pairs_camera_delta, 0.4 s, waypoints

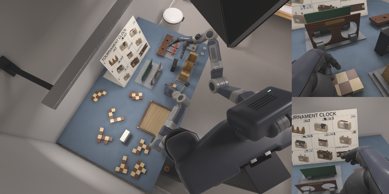R 192 -303 1133, -50 66 56, -66 -71 24, 96, tips 15 -12 123, 21 106 124, 4 106 125, -13 107 122, -28 104 102. L 191 -71 1293, 24 -15 96, 88 46 -15, 42, tips 15 -8 124, 15 -85 125, 6 -44 74, -10 -40 66, -22 -39 60. Base. Camera 1208, 2 -34 -94

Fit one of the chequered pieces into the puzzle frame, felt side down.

R: position x=+0 y=+0 z=+0 rotation rx=+0.1 ry=+0.0 rz=+0.0 thumb thumb_x=+0 thumb_y=+0 thumb_z=+0 | L: position x=-1 y=+2 z=+6 rotation rx=+0.1 ry=+0.0 rz=+0.0 grip=-1 thumb thumb_x=+0 thumb_y=-3 thumb_z=+0 index index_x=+0 index_y=+2 index_z=+0 middle middle_x=+0 middle_y=+0 middle_z=+0 ring ring_x=+0 ring_y=+0 ring_z=+0 little little_x=+0 little_y=+0 little_z=+0 | base forward=+0 left=+0 turn_left=+0.0
